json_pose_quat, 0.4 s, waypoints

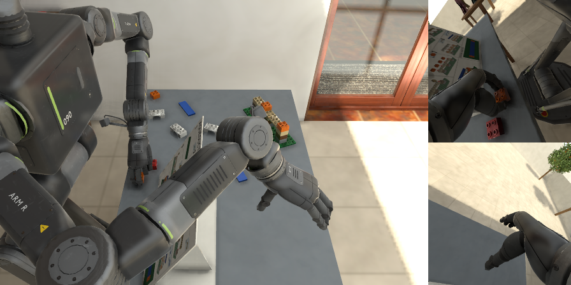R 567 -146 1095, 0 0 -100, 100 0 0, 96, tips 15 -12 123, 21 106 124, 4 106 125, -13 107 122, -28 104 102. L 111 158 778, 0 0 -100, -25 97 0, 26, tips 16 -27 124, 23 -68 125, 7 -68 125, -10 -41 58, -21 -40 52. Base. Camera 478 -599 1688, -11 72 -69, 99 15 0
{"right": {"position": [0.567, -0.146, 1.095], "rotation": [0.001, 0.706, 0.708, 0.000], "gripper": 0.096, "thumb": [0.015, -0.012, 0.123], "index": [0.021, 0.106, 0.124], "middle": [0.004, 0.106, 0.125], "ring": [-0.013, 0.107, 0.122], "little": [-0.028, 0.104, 0.102]}, "left": {"position": [0.111, 0.158, 0.778], "rotation": [0.000, 0.127, -0.992, 0.001], "gripper": 0.026, "thumb": [0.016, -0.027, 0.124], "index": [0.023, -0.068, 0.125], "middle": [0.007, -0.068, 0.125], "ring": [-0.010, -0.041, 0.058], "little": [-0.021, -0.040, 0.052]}, "base": [0.000, 0.000, 0.000]}

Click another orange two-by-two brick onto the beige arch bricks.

{"right": {"position": [0.567, -0.147, 1.095]}, "left": {"position": [0.112, 0.158, 0.777], "gripper": 0.011, "thumb": [0.018, -0.055, 0.114], "index": [0.022, -0.052, 0.120], "middle": [0.005, -0.053, 0.119], "ring": [-0.011, -0.043, 0.056], "little": [-0.021, -0.041, 0.051]}}
